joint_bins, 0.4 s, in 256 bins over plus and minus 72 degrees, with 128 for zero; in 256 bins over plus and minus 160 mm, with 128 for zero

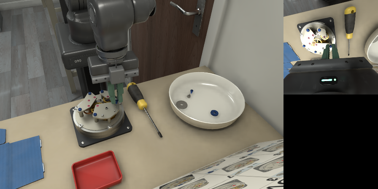R joints -7 37 89 -2 50 -169, 564 -11 78, 7 -2 -100, 5 100 -2, 8. Torso joints 460. Camera 975 -101 485, -68 27 -69, 36 93 1

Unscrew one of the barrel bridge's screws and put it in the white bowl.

124 125 124 129 136 149 1 128
